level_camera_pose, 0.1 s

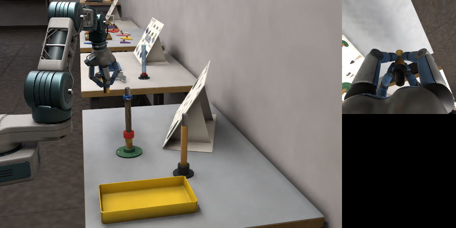R -271 444 1584, 9 98 19, -36 -15 92, 20, tips 0 -19 156, 22 0 157, 0 19 156, -18 0 156. Base. Camera 642, 0 35 94, 100 -1 0
R432611646509598519464485592020t500500500i500500500m500500500r500500500 B500500500

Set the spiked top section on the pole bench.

R432625647509598520463484592005t500507497i484500493m503487493r507500497
